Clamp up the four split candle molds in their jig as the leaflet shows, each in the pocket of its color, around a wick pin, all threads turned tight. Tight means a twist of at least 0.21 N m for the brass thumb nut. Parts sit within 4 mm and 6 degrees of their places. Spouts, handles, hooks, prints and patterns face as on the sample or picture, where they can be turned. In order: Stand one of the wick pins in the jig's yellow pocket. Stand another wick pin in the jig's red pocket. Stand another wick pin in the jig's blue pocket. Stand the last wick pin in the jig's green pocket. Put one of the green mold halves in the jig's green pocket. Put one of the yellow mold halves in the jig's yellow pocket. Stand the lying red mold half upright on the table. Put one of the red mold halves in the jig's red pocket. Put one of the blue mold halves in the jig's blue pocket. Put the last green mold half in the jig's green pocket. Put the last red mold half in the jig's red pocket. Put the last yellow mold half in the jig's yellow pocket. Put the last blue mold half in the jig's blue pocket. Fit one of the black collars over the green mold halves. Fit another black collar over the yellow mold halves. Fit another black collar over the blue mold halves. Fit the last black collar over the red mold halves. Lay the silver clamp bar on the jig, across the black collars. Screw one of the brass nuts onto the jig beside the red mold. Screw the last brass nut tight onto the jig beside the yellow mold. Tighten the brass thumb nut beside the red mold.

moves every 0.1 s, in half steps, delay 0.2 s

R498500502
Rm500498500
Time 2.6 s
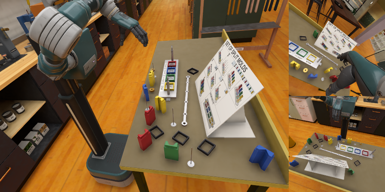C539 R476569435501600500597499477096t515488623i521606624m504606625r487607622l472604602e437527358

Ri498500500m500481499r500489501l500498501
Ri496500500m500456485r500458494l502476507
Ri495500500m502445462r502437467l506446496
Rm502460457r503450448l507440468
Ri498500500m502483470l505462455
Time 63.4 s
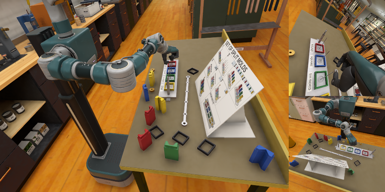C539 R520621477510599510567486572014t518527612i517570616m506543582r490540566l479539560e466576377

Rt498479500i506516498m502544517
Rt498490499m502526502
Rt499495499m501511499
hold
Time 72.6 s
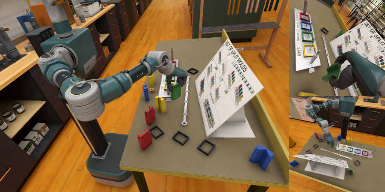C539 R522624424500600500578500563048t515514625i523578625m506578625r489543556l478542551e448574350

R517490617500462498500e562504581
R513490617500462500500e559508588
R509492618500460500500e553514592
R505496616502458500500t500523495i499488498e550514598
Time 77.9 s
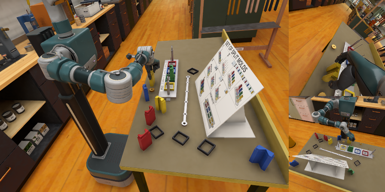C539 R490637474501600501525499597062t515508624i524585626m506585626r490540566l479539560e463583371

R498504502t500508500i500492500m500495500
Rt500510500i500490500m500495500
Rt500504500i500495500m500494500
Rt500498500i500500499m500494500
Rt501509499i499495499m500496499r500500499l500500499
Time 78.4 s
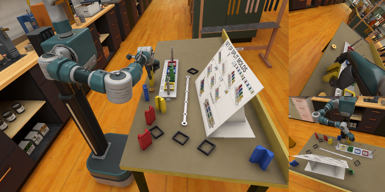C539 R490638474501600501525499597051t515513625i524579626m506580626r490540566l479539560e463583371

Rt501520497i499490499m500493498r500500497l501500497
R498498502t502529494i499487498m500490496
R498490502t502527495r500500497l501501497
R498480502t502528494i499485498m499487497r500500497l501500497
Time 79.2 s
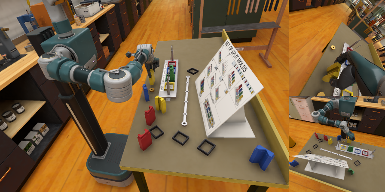C539 R490632474501600501525499597048t515515624i524578626m506578625r490540560l479540555e463580370

hold
Rt502524495i499487498m500489497l500501498
Rt502522496i499488498r500501499
R502490498t501521496m500490497l500501499
R510478493i499489498r500501499l500501499
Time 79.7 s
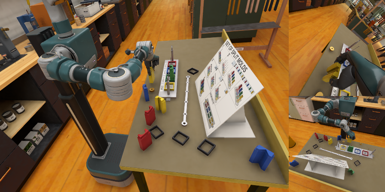C539 R490631474501600501525499597048t515514624i524578626m506578625r490541557l478541552e463580370

R521456484500498500500m499491498r500501499
R532434475t502521496m499490498r500501499
R542418467500498500500t502523496i499488498r499502499e495462486
R547410462498496502500t502524495i499487498m500489497
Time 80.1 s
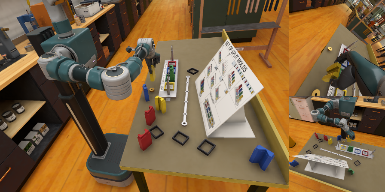C539 R494623471501600501524499597049t515514624i524578625m506578625r490542556l478542551e462577369

R551410462t502525495m500488497
R555414460500496502500
R557430460500496502500
R557452460500496502500t502524495
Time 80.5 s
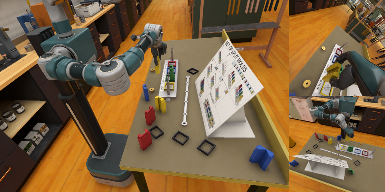C539 R504606463500600501522500598048t515515624i524578625m507578625r489543556l478542551e461569367

R554486468500496502500e505496510
R548520474e505512508
R537548481500498502500
R523566488
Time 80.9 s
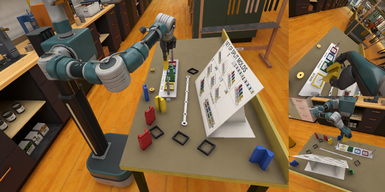C539 R516602456498600501519499598048t515515624i524578625m507578625r489543556l478542551e462569369

R510576497498498500500
R500578502
R496576504e498538500
R494572502e494534494
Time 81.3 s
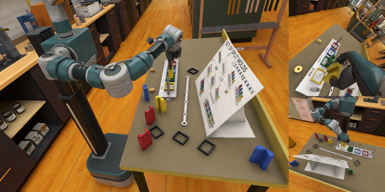C539 R519616454497600501518500598048t515515624i524578625m507578625r489543556l478542551e463577370

R496560502e496530498
R496546502e498526502
R498532504e498518502
R498526504e498514502
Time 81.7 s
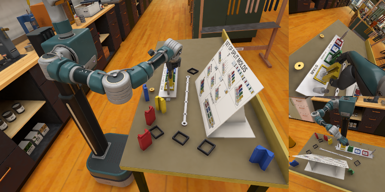C539 R519629454498600501518500598048t515515624i524578625m507578625r489543556l478542551e462583369

R498516502
R498508502
hold
hold
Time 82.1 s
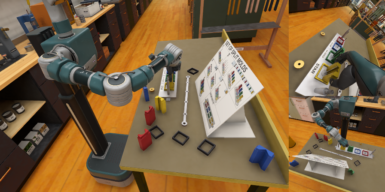C539 R519633454498600501518500598048t515515624i524578625m507578625r489543556l478542551e462585369

hold
R498500502t502518497i499490498m499492498
R498502502t501506500i500497500m500497500
Rt500499500i500501500m500501500
hold
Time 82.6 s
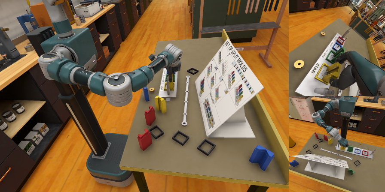C539 R519633454498600501518500598049t515514624i524578625m506578626r489543556l478542551e462585369

Rt500499500i500502500m500502500
Rt500499500i500503500m500503500
Rt500495500i500506500m500506500r500499501l500499501
R498500502r500499502
Rt500497500r500498506l501498505
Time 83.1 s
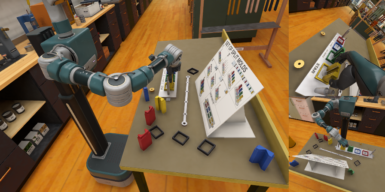C539 R519633454498600501518500598055t515511624i524581625m507581626r489543556l478542551e462585369

R498498502r500499504l501499503
R498486502r500499506l501499505
R500468500t500501500r500499505l501499504
R502450494l501499504
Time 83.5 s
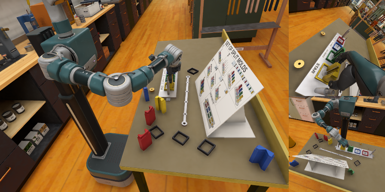C539 R519633454498600501518500598063t515507624i524585625m507586626r490541561l478540555e462585369

R503440486500498500500
R502436472r500500501
R499438456500498500500e488468475
R491446431e472474454
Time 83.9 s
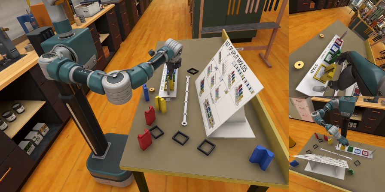C539 R519623452498600501517500598062t515508624i524585625m507586626r490540565l479539559e461581368

R481458411500502500500e459480439
R472472396500506500500
R468480394500508500500
R464490392500510500500
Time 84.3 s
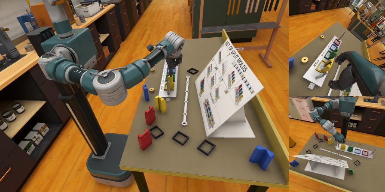C539 R517614437498600501518499598062t515508624i524585625m507586626r490540566l479539559e454576356

R464498392498510500500
R462502393498510500500e427502439
R462504395498510500500e423500444
R460504395500510500500e424498450
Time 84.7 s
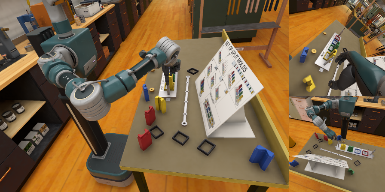C539 R511612414499600501525499597062t515508624i524585625m507586626r490540566l479539559e439577342

R460506393500510500500
R460506393500510500500
R462508393498510500500
R462508393498510500500
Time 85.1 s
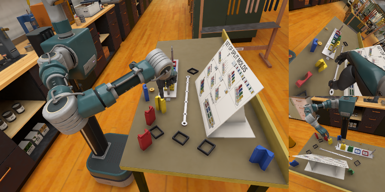C539 R503613392499600501531499595062t515508624i524585625m507586626r490540566l479539559e423578333

R462508395498510500500
R460508395498510500500e430492479
R460510395498510500500
R460508393500510500500
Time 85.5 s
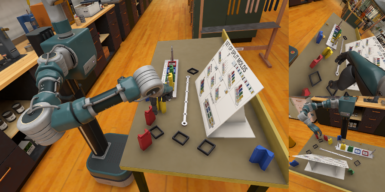C539 R496615370499600501538499592062t515508624i524585625m507586626r490540566l479539559e409578328

R460510393500510500500
R460508393498510498500
R460510395498510498500
R460508395498510500500
